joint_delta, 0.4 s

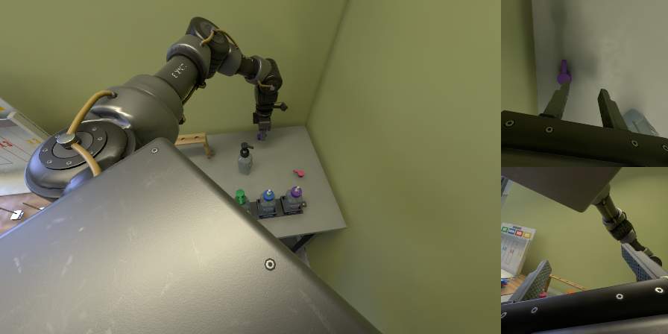R joints -20 3 -49 112 -37 17 -41, 154 173 263, 14 85 50, 78 -41 47, 110. L joints 88 37 -126 68 -55 12 -99, 580 419 72, -1 0 -100, -69 -72 1, 45. Torso joints 804. Base. Head 43 56. Camera 102 49 707, 41 38 -83, 68 -73 0

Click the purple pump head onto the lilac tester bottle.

R500500500500500501500500 L462476501371509548518500 B500500500 E500500
